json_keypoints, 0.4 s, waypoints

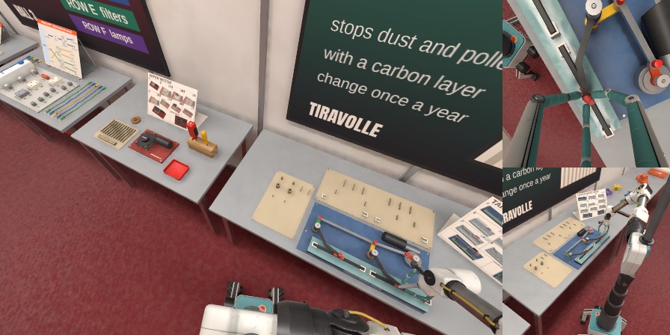R 239 -640 74, 3 6 -100, 20 -98 -6, 22, tips 0 -17 199, 16 9 199, -14 9 199. Base. Camera 44 -4 1180, 55 8 -83, 13 -99 -1
{"arm": {"points": [234.4, -647.5, 193.6, 234.5, -619.5, 75.0, 242.7, -660.4, 72.7], "thumb": [0.0, -17.0, 198.9], "index": [15.8, 9.1, 198.8], "middle": [-14.3, 8.6, 199.3]}, "base": [0.0, 0.0, 0.000]}

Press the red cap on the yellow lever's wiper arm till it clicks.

{"arm": {"points": [232.9, -646.0, 203.7, 232.4, -615.6, 85.2, 241.7, -662.0, 82.8], "thumb": [0.0, -20.1, 199.4], "index": [18.0, 10.0, 199.8], "middle": [-16.5, 10.0, 199.3]}}
